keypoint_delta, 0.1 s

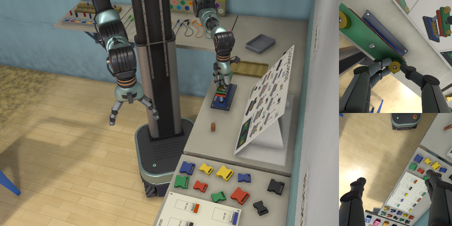R -177 780 830, 0 100 0, 98 0 19, 126, tips 0 -75 146, 12 74 147, -12 74 147. L 165 981 1220, 0 100 0, 37 0 -93, 18, tips 0 18 145, 12 -16 146, -12 -18 146. Base. Camera 1102, -5 68 73, 100 8 0

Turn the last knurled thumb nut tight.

R500500500t500500500i500500500m500500500 L499498499503500497497500505t500502500i500498500m500498500 B500500500
